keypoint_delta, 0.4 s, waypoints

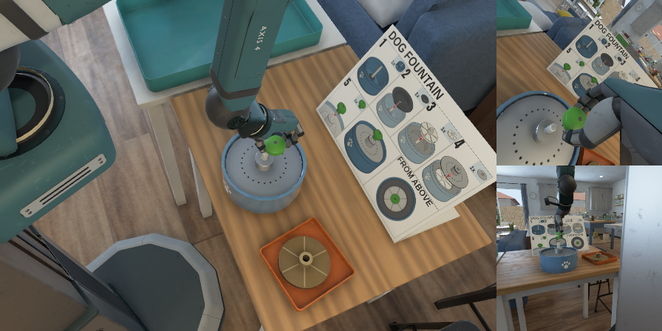R 82 745 466, 0 100 -1, 91 0 41, 39, tips 15 19 124, 21 73 125, 4 74 125. Base. Camera 921, 3 88 48, 100 -3 0

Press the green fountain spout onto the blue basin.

R482511509514501505486501496t503531491i499480495m500489497
